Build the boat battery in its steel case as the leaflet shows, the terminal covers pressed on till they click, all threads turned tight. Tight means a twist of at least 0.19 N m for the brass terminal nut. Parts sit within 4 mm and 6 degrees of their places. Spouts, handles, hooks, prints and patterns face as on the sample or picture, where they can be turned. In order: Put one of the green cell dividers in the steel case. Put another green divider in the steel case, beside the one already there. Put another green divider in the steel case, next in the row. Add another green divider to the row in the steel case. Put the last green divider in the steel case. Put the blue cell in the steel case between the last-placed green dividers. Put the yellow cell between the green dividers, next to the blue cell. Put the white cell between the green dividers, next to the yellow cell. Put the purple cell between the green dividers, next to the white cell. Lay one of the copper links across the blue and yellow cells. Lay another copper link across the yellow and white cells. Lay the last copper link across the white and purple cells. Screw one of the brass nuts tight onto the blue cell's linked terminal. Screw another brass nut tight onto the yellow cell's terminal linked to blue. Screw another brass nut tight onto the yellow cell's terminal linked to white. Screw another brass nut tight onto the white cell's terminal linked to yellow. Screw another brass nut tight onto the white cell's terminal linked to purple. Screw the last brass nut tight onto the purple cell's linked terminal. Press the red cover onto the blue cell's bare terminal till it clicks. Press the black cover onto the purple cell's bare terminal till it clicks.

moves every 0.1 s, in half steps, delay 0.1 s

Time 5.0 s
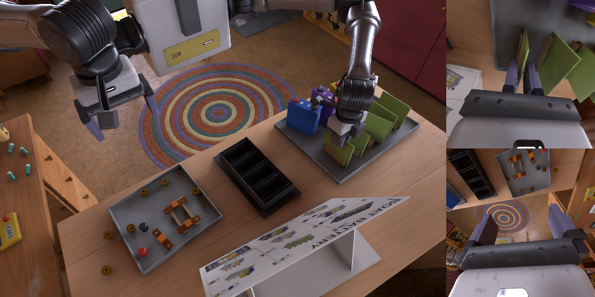C553 R443598341500600500413500451094e376569384 L566680386500600500583500556005e581616464

hold
hold
L500494500
L498472500500498500500
L494450501500496500500
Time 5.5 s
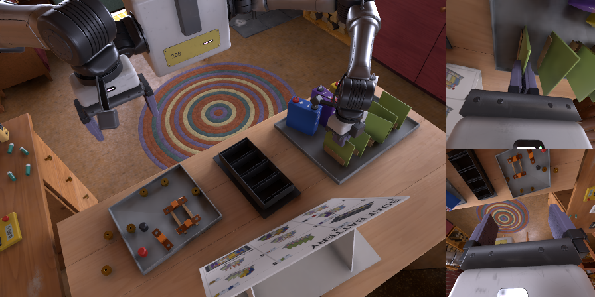C553 R443598341500600500413500451094e376569384 L566680386500600500583500556003e581616464

L475444502500486502500e495464503
L451454505500472502500
L424470509500456500500
L403484511500444500500
L391490512500438500500
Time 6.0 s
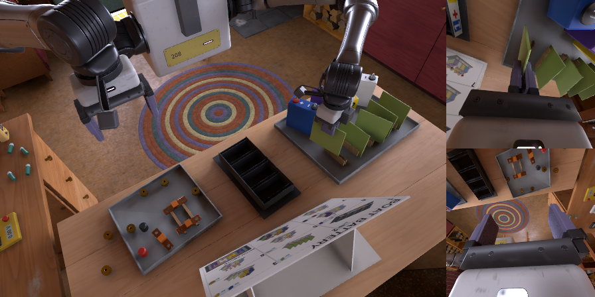C553 R443598341500600500413500451094e376570384 L553668388500600500566500575003e580608464

L389492511500436500500
L391492512500436502500e467470467
L391494514500436502500e461468464
L391494514500436500500e456470459
L391496514500436500500e452474456
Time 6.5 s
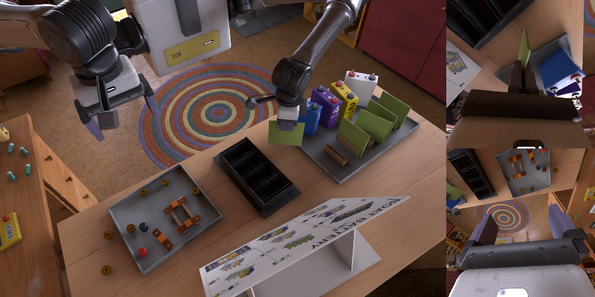C553 R443598341500600500413500451094e376570384 L521666391500600500508500600003e569599454

L391498512500436502500e446474455
L393500512500438502500
L399500513500440500500
L409502510500446500500
L430506507500460500500
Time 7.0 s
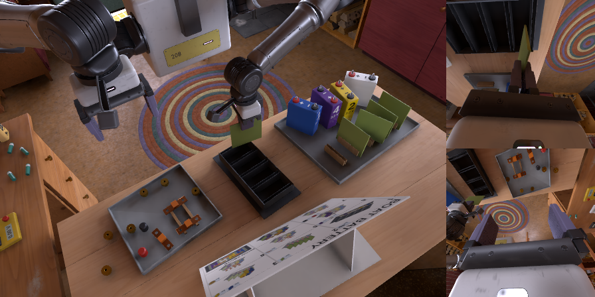C553 R443598341500600500413500451094e376570384 L495666395501600500458500591003e557594444

L455508505500474502500
L479506503500486502500
L494504501
hold
hold
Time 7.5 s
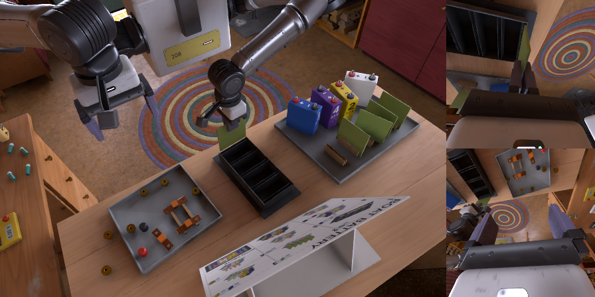C553 R443598341500600500413500451094e376570384 L487668396500600500444500583003e550593439

L500510500
L500520500
L500524502
L502524500
L502528500
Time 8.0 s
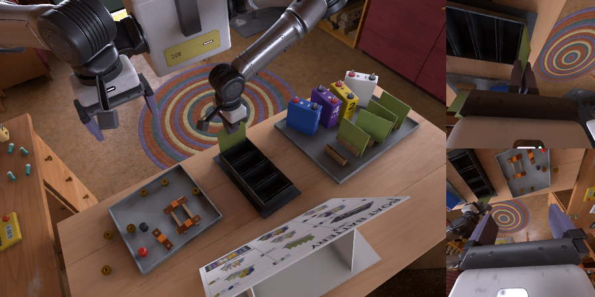C553 R443598341500600500413500451094e376570384 L487672396500600500444500583003e550595438

L500532500
L498532500e493510491
L500526500
L500514500
hold
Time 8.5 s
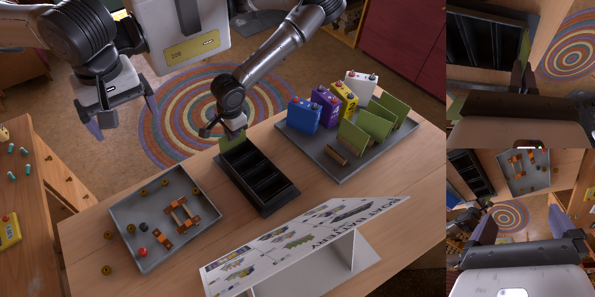C553 R443598341500600500413500451094e376569384 L487680396500600500444500583003e549598436

L500500500
hold
L500500500500500500521
hold
hold
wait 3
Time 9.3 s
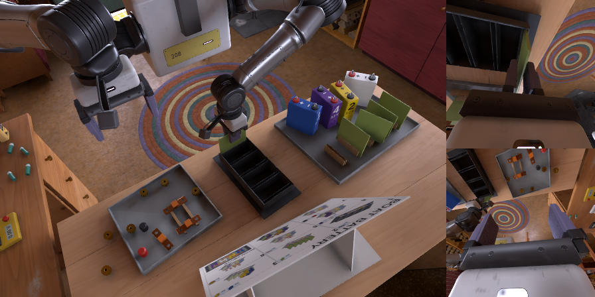C553 R443598341500600500413500451094e376569384 L487680396500600500444500583019e549599436

hold
hold
L502474498
L508450499500504500500
L526448500500514500500
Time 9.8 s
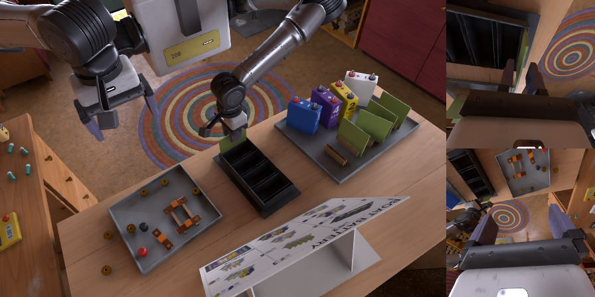C553 R443598341500600500413500451094e376569384 L487676395500600500444500583024e549598437

L549462499500524500500
L577478500500536500500
L599492499502548500500
L609500499502552500500
L609500499500554500500e559516554
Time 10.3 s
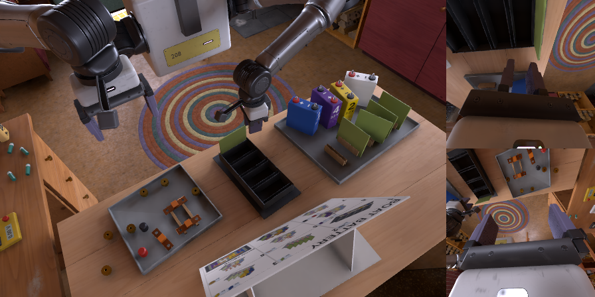C553 R443598341500600500413500451094e376569384 L506669395499600500472499596024e561596446

L609502499498554498500
L609502499500554498500
L609502499500554500500
L609500499500554500500
L609500499500554500500
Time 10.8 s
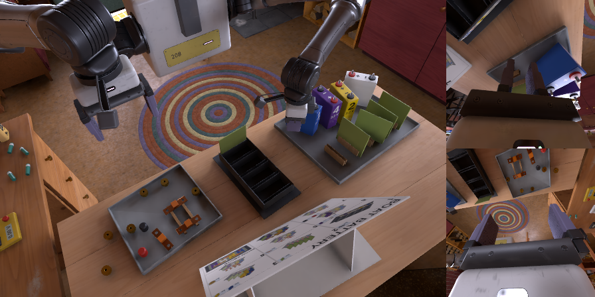C553 R443598341500600500413500451094e376570384 L535670395499600500522500598024e576602461

L609502499500554500500e528516541
L609502499500554500500
L608500498498554498500
L601500499498550498500
L589502500500546500500
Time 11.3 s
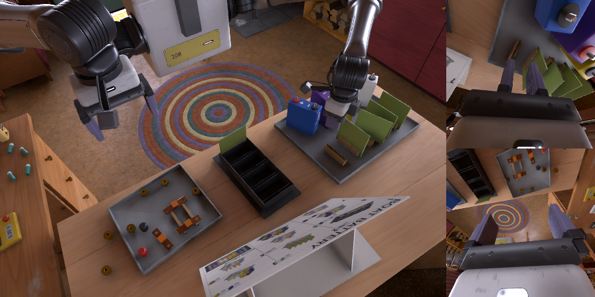C553 R443598341500600500413500451094e376570384 L565670394500600500565500576024e584608472

L569502498500534500500
L547502499500524498500
L522502499
L506500499500504500500
hold
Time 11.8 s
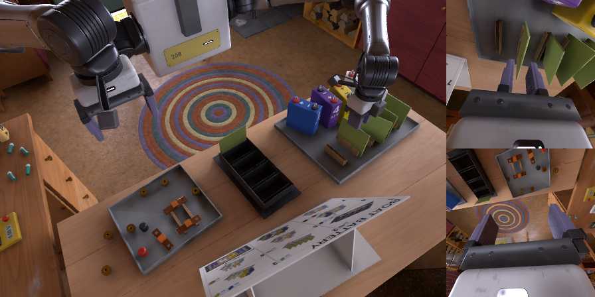C553 R443598341500600500413500451094e376570384 L578670394500600500581500559024e586611475

L500500500
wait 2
L500514500
L500530500
L498538500e499510494
L498538500
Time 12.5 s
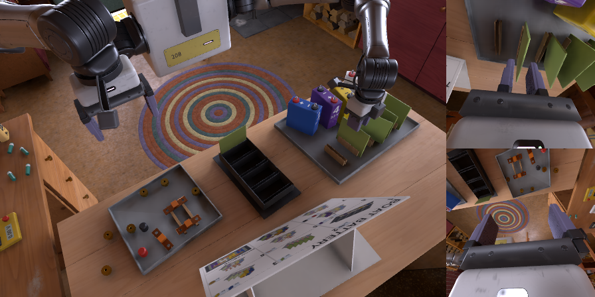C553 R443598341500600500413500451094e376570384 L578673394500600500581500558024e586613474

L500532500
L500524500
hold
L500504500
hold
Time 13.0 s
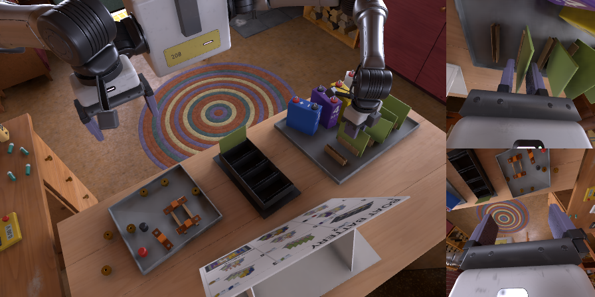C553 R443598341500600500413500451094e376570384 L578680394500600500581500558024e586615473

hold
hold
hold
L502474498
L505452497500502500500
L507448495
